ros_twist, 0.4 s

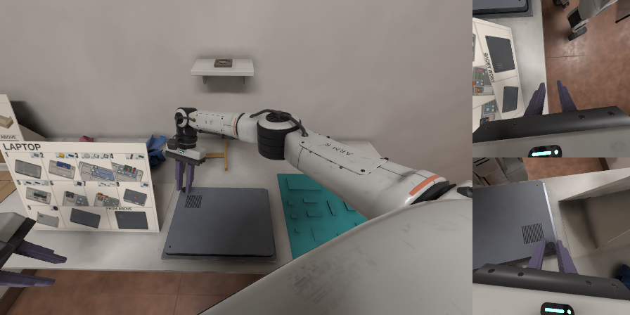R 521 10 850, -32 32 -89, 71 71 0, 28. L 375 327 918, 0 0 -100, -94 33 0, 31. Base. Head -24 47. Camera 143 -32 1367, 62 -28 -73, -41 -91 0

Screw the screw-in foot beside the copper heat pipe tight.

right_twist: {linear: {x: 0.000, y: 0.000, z: 0.000}, angular: {x: 0.00, y: 0.00, z: 0.00}}
right_gripper: {position: 0.014}
left_twist: {linear: {x: 0.000, y: 0.000, z: 0.000}, angular: {x: 0.00, y: 0.00, z: 0.00}}
left_gripper: {position: 0.032}
cmd_vel: {linear: {x: 0.000, y: 0.000}, angular: {z: 0.000}}
head: {pan: 0.00, tilt: 0.00}
